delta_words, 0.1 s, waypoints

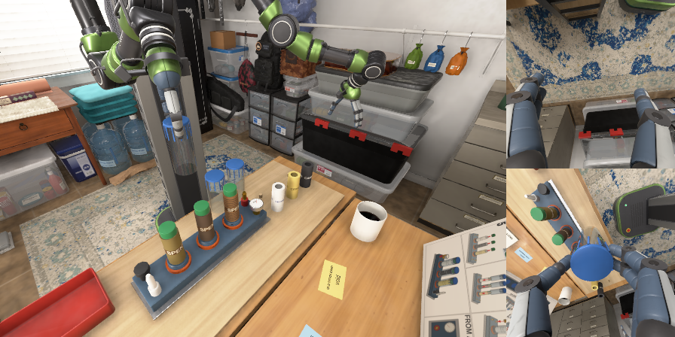R -168 219 464, 0 100 0, -38 0 93, 47, tips 0 -32 145, 12 32 147, -12 33 146. L 389 413 941, 0 100 0, -55 0 84, 126, tips 0 75 145, 12 -74 147, -12 -74 147. Base. Camera 1383, 0 59 81, 100 1 0

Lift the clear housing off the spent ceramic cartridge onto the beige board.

R down 40 ccw 1 close 15t500519495i500483496m500483496 L down 40 tipaway 0 B500500500
